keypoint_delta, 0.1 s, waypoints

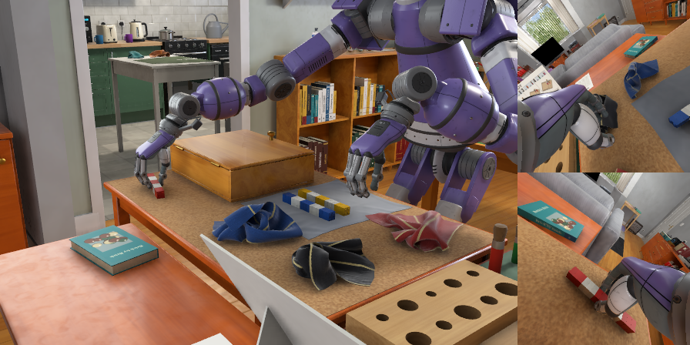R -284 440 1323, 0 100 0, -85 0 -52, 15, tips 16 32 125, 20 63 125, 4 60 125, -12 58 122. L 212 339 981, 0 100 0, 83 0 56, 34, tips 15 -22 124, 21 -72 126, 4 -71 125, -13 -72 121. Base. Camera 1239, 0 30 95, 100 1 0

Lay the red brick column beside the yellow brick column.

R500494500488499492512499508t500517495i500491497m500494497r500499499 L500500501504500500496500496t500500500i500500500m500501500r500500500 B500500500
